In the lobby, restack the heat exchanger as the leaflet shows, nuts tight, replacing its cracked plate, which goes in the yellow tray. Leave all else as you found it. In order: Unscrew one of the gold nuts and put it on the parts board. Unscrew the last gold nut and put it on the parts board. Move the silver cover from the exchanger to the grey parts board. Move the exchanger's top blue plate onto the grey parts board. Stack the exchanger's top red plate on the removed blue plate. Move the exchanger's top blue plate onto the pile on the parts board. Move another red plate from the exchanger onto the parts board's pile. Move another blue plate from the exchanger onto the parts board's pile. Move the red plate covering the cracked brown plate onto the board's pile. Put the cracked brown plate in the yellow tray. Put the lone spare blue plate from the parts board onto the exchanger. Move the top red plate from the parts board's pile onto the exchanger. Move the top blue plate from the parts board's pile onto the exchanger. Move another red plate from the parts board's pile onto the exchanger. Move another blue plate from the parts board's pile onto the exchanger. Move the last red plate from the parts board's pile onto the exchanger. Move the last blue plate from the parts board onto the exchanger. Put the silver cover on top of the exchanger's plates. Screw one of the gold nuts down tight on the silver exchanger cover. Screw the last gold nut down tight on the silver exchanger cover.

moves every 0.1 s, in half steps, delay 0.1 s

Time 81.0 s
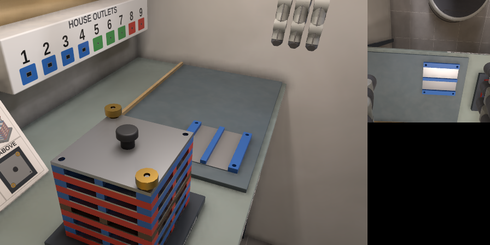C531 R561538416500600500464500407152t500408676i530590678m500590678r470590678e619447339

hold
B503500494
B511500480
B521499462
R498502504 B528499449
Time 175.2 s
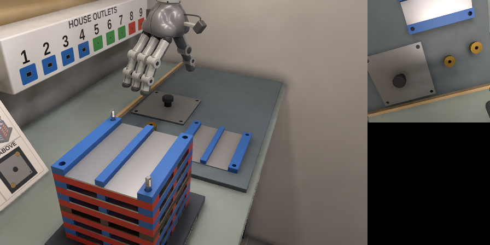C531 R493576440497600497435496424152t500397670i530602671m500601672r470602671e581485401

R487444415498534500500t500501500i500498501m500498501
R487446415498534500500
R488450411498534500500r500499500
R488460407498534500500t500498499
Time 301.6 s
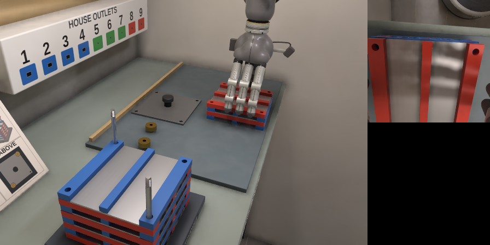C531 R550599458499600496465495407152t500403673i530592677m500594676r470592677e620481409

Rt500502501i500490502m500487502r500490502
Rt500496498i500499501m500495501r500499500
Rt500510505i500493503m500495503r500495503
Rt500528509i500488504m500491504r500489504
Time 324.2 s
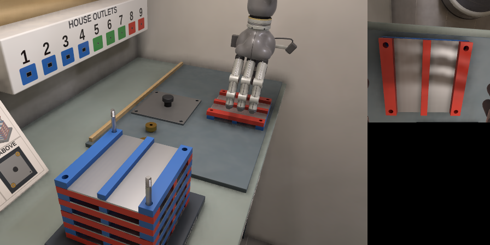C531 R551594458499600496465496407152t500399671i530599673m500599673r470599673e622480408

hold
R500502500
R498510500
R498520500
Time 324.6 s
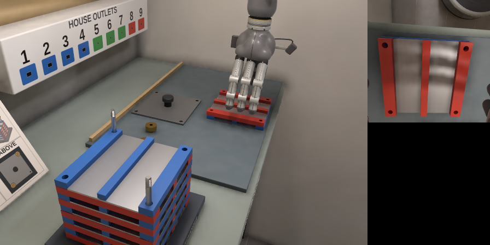C531 R551595458499600496465496407152t500399671i530599673m500599673r470599673e622480408

R498536500
R500546498t500502502i500497503m500495503r500496503
R500540500t500510505i500489505m500487505r500488505
R502526500t500512505i500487505r500487505
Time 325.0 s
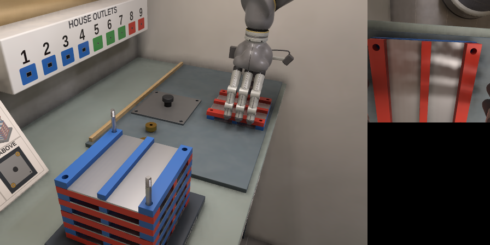C531 R551603457499600495464495407152t500399671i530598674m500597674r470597674e620483410

R500512500t500511504i500486503m500489503r500488503
Rt500495498i500489501m500489501r500488501
R500502498500498500500t500500501i500497502m500496502r500497502
Rt500517507i500493504m500492504r500493504
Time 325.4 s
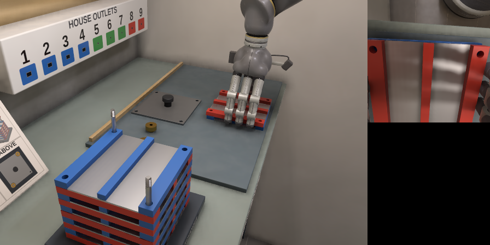C531 R551606457499600496465496407152t500402673i530584678m500584678r470584678e620485411

Rt500536511i500488505m500487505r500488505
Rt500539510i500484504m500483504r500484504
R500502498t500541510i500478503m500478503r500478503
R498492498t500540510m500477503
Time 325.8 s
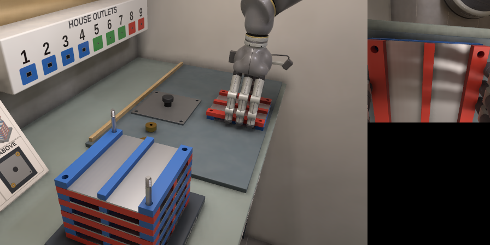C531 R551605458499600496465496406152t500407675i530586679m500586679r470586679e620484411

R496478496t500539510
R491458485
R484444473
R472440453
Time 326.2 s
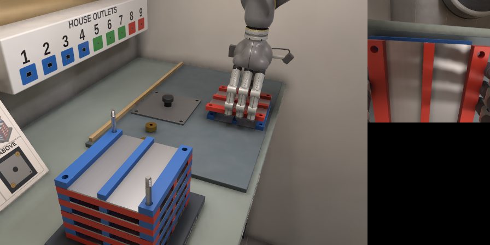C531 R549599455499600496465496406152t500406675i530585678m500585677r470585678e620482409

R461442438e493462467
R456442430
R456444430
R456444428500500500500
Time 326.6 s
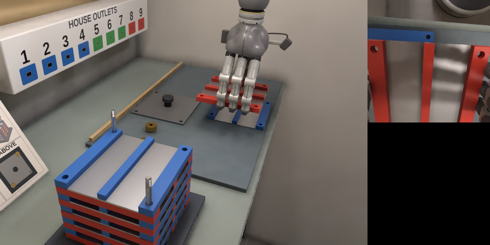C531 R541586442499600496465496406152t500406675i530585678m500585677r470584678e618473401

R456446428
R454444428
R454444428
R456444428e485476467
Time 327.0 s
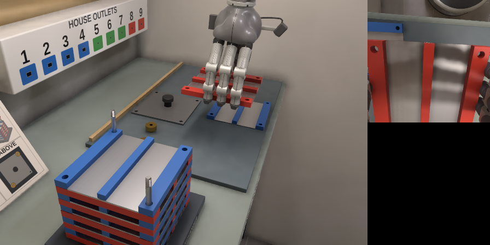C531 R530572423499600497465497406152t500406675i530585678m500585677r470584678e613462389

R456446428e485480469
R454450428500500500500e481480468
R452456424
R451466419
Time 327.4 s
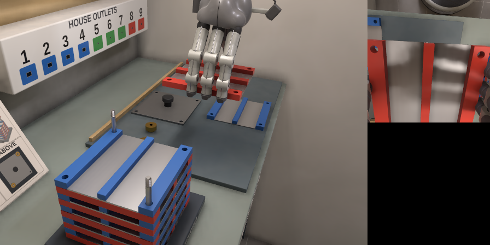C531 R520561407499600497465497406152t500406675i530585678m500585677r470584678e609458382

R449474417
R447484417
R447492415500500500500
R447496415
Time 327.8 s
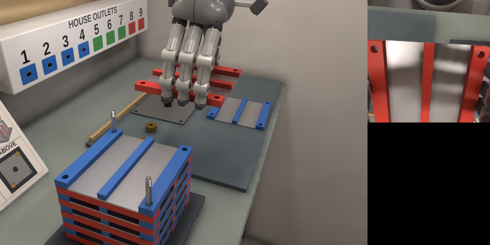C531 R509558388499600497465497406152t500406675i530585678m500585677r470584678e602456377

R447496415e458508494
R447498415e456512496
R447498415e453512492
R447498415e449512488
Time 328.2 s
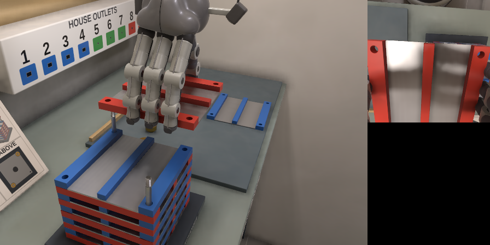C531 R498557371499600497465497406152t500406675i530585678m500585677r470584678e594458376

R451500417e449514488
R458510430502500500500e453516492
R466518447e458516494
R481522468
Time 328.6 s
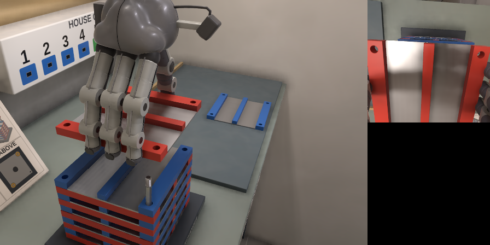C531 R488559354500600498465499406152t500406675i530585678m500585677r470584678e583461373

R491522487
R498512498
R500502500
hold
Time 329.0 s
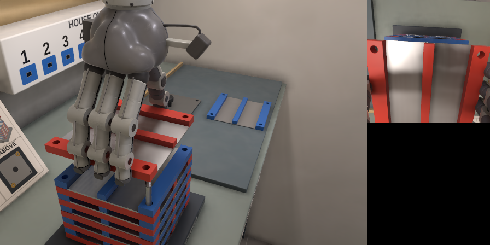C531 R486563351500600498465498406152t500406675i530585678m500585677r470584678e578463373

hold
R502502502498498502500
R504504504
R504504504
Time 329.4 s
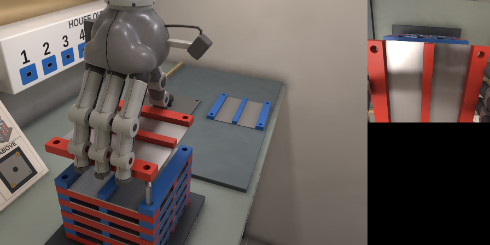C531 R486563351499600497465497406152t500406675i530585678m500585677r470584678e579463374

R502506502
R500510500
R500510500
R500510500
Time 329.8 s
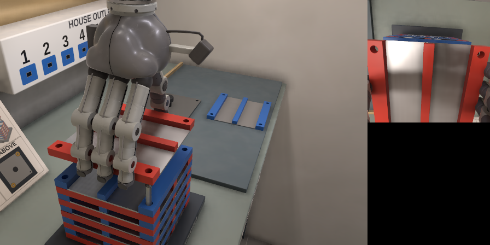C531 R487565352499600497466497406152t500406675i530585678m500585677r470584678e579464374

R500508500
R500504500
hold
R502500500
hold
R500500500
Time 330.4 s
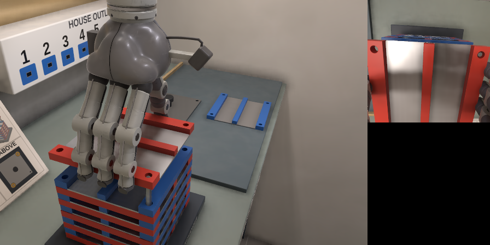C531 R487567352499600497466497406152t500406675i530585678m500585677r470584678e578464375

R500508500
R500520500
R500530500
R500536500
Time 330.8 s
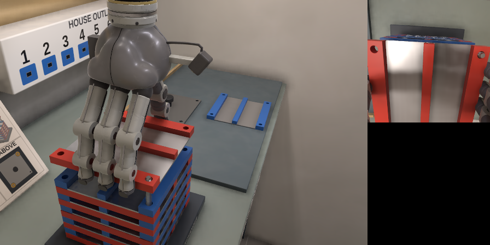C531 R487570352499600497466497406152t500406675i530585678m500585677r470584678e577466375

R500530500
R502522500t500529509i500484504m500483504r500485503
Rt500510504i500495502m500494502r500495502
Rt500499500i500501500m500501500r500501500
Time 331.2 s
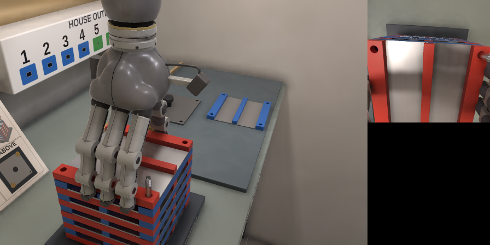C531 R487576352499600497466497406152t500406674i530585678m500585677r470585678e575467376

R500500500t500498499i500502500m500502500r500502500
Rt500497499i500503500m500503500r500503500
Rt500497498i500504500m500504500r500504500
Rt500491494i500512495m500512495r500512495
Rt500493496i500510496m500510496r500510496
Rt500497498
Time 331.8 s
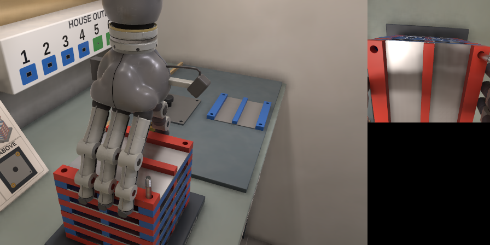C531 R487576352499600497466497406152t500399671i530594675m500594675r470594676e575467376

Rt500502501
hold
hold
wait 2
R500488500
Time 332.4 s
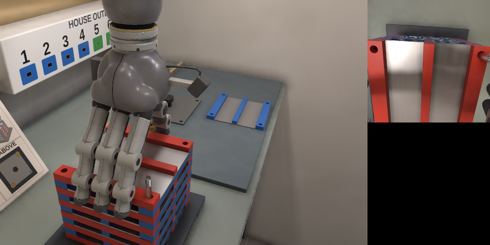C531 R487576352499600497466497406152t500399671i530599673m500599673r470599674e575467376

R500474500
R500454500
R502438504
R512430521500508500500
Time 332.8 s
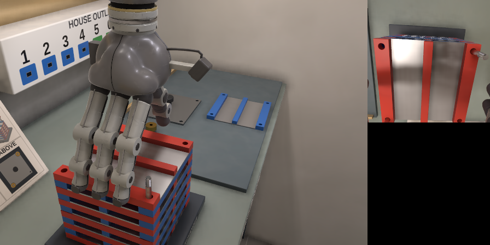C531 R487566352498600497466497406152t500399671i530599673m500599673r470599674e579464374

R526438542500520500500e547474494
R538462566500528500500
R547488584498536498500
R551500589498538498500
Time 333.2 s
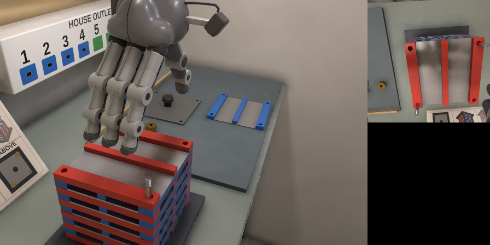C531 R493557363498600498450497413152t500399671i530599673m500599673r470599674e587459373

R551500589500538500500
R553502589500538498500
R551502589500538498500
R551506589500538498500
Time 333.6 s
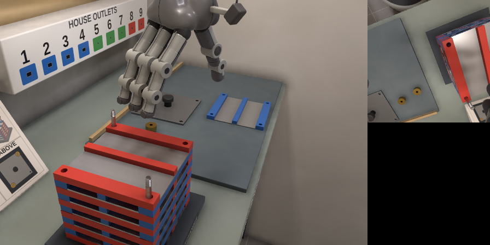C531 R506558385497600498425496434152t500399671i530599673m500599673r470599674e599455373

R551508589502538500500e529496509
R551516589502538500500
R549526587500538498500
R545536582500536498500
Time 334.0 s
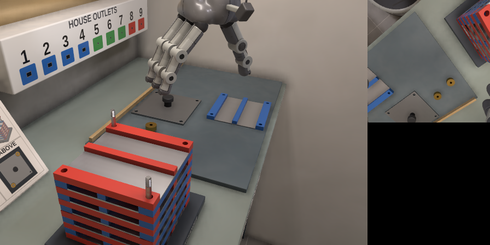C531 R517561405497600498409497460152t500399671i530599673m500599673r470599674e605455375

R545542580500534500500
R545544578502534500500
R547548578502534500500
R544548576502532500500
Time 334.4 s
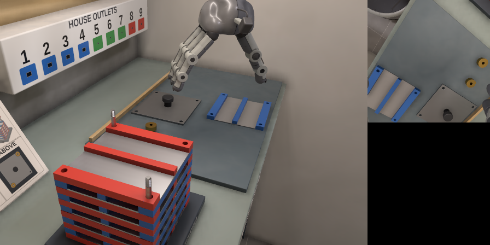C531 R527571423497600499401497486152t500399671i530599673m500599673r470599674e607458382

R543548578502532500500e511526539
R545548578502534500500
R545550578500534500500
R544548576500532500500
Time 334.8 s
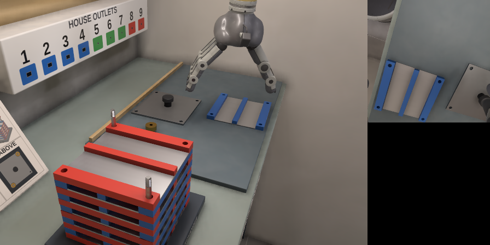C531 R536582441497600500401497512152t500399671i530599673m500599673r470599674e608464391

R542548574502532500500
R539546564502528500500
R530542551502522500500
R518534530502512500500
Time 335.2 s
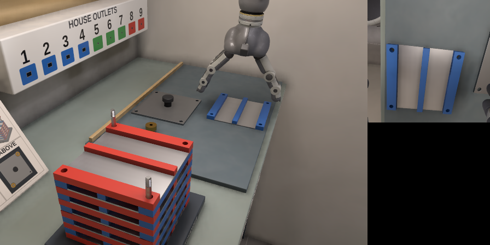C531 R544593455497600500406497533152t500399671i530599673m500599673r470599674e608471399

R507526513502504500500
R502514504502502500500
hold
hold
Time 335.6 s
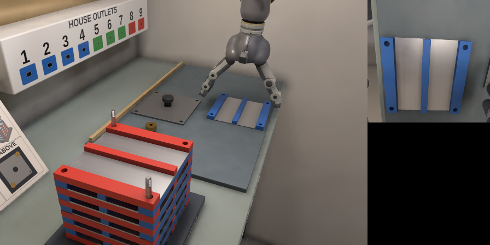C531 R545596457497600501406497535152t500399671i530599673m500599673r470599674e608473400

hold
hold
R500510500
R500522500
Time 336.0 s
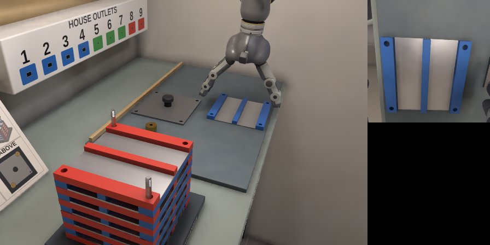C531 R545597457497600501406497535152t500399671i530599673m500599673r470599674e608473401

R500536500
R500544498t500503502i500494503m500496502r500494503
R500540498t500510506i500486505m500488505r500486505
R500528500t500510505e501516514
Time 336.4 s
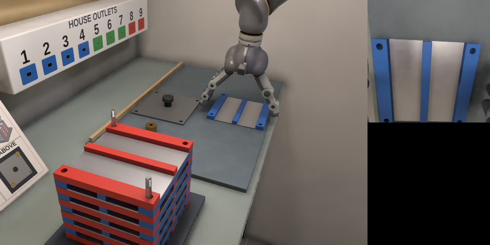C531 R545606457497600501406497535152t500401672i530594676m500595675r470594676e606477404

R500514500t500511503i500490502m500491503r500490502
Rt500500499i500489500m500489501r500488500
Rt500502501i500497501m500496501r500497501
Rt500517507i500491503m500492503r500492503
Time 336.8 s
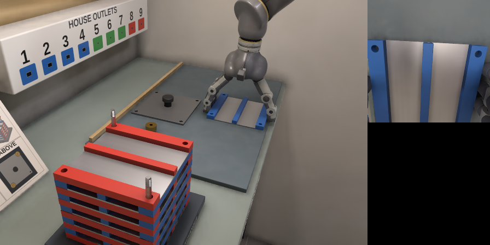C531 R545608457497600501406497535152t500402672i530583677m500583678r470582677e607478405

Rt500536512i500487505m500488505r500488505
Rt500540511i500483505m500484505r500483505
R498500502t500543511i500478503m500479503r500478503
R498492500i500477503r500477503
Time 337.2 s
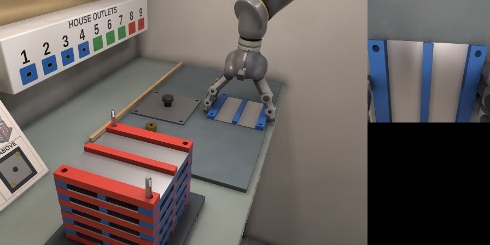C531 R545607457498600501406498535152t500406675i530584679m500584679r470583679e606478405

R496478498
R491458487i500478504
R484442473
R472436455
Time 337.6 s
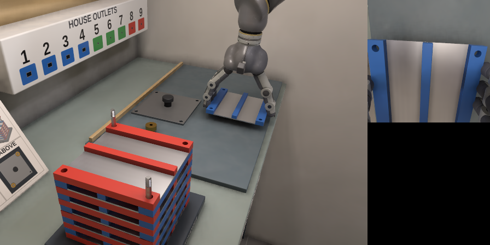C531 R544601455497600501406497535152t500406675i530583678m500583678r470583678e607475402

R463438441
R458440432
R456440430498500498500
R456440430
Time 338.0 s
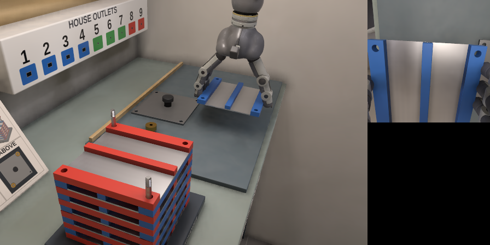C531 R535585439497600501406497535152t500406675i530583678m500583678r470583678e605464390

R456440430e493470459
R458442430
R458442430
R456442430
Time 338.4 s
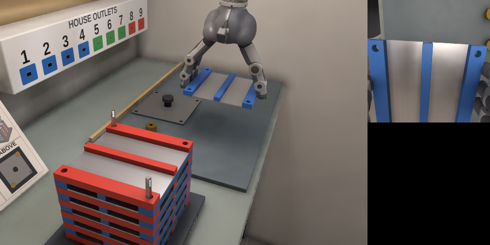C531 R525572424497600501406497535152t500406675i530583678m500583678r470583678e603457379

R456442430
R454448428
R452456424
R449466421
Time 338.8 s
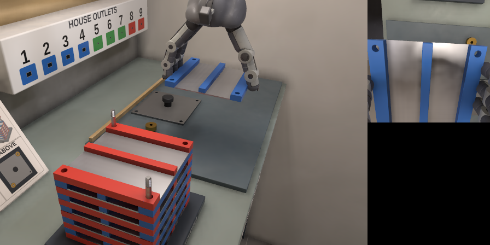C531 R515561407498600501406497535152t500406675i530583678m500583678r470583678e600453370

R449476417498500498500
R447486415e475504492
R445494415
R447498415
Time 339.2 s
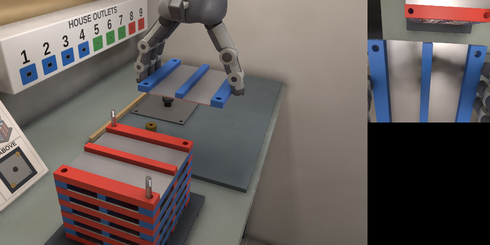C531 R504557388499600500406499535152t500406675i530583678m500583678r470583678e595454367

R447498415
R447498415
R447498415
R447498415500500500500
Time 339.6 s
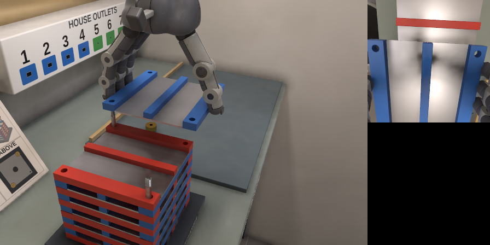C531 R493557372499600500406499535152t500406675i530583678m500583678r470583678e588455365

R449498415e454518494
R454504428
R465510443
R479516464
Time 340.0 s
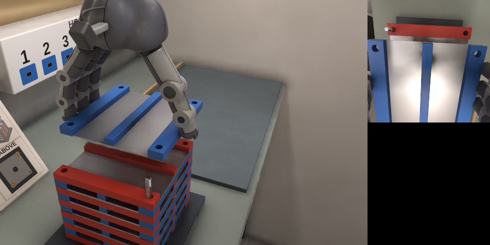C531 R482558353500600501406499535152t500406675i530583678m500583678r470583678e576460363

R489518483
R497512494
hold
hold
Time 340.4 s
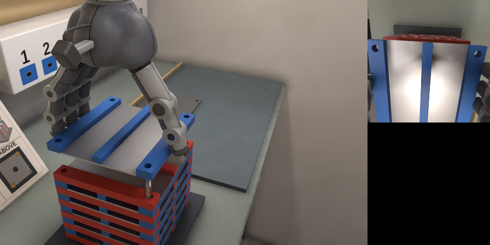C531 R481561350499600500406499535152t500406675i530583678m500583678r470583678e574461363

hold
R500498502
hold
hold
R500498502
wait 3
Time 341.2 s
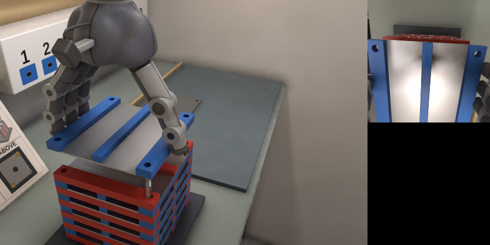C531 R481561351499600500406499535152t500406675i530583678m500583678r470583678e574461363

R502500498500498498500
R502504496
R500506498
R500508500
R502508500
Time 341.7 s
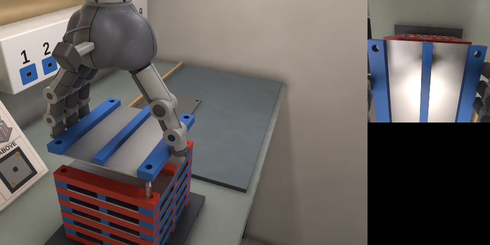C531 R481562350500600500406500534152t500406675i530583678m500583678r470583678e574461363

R502510500
R500510500
R500510500
hold
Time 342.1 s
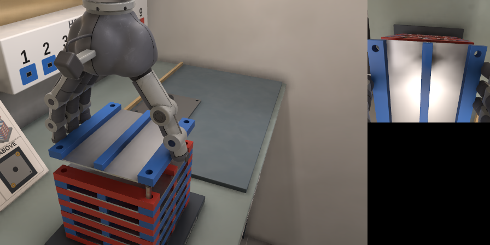C531 R481564350500600500406500534152t500406675i530583678m500583678r470583678e573462363

hold
hold
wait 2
R500500498
hold
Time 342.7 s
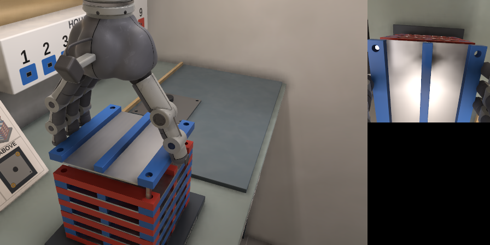C531 R481565350500600500406500534152t500406675i530583678m500583678r470583678e573462363

hold
hold
R502506500
R500512500
R500520500t500541510i500477504
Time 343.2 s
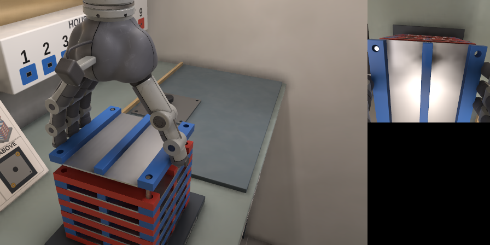C531 R481566350500600500406500534152t500406675i530583678m500583678r470583678e572462364

R500524500
R502520500
R502514500t500531509i500483504m500486503r500484503
Rt500510504i500494501m500495501r500495501
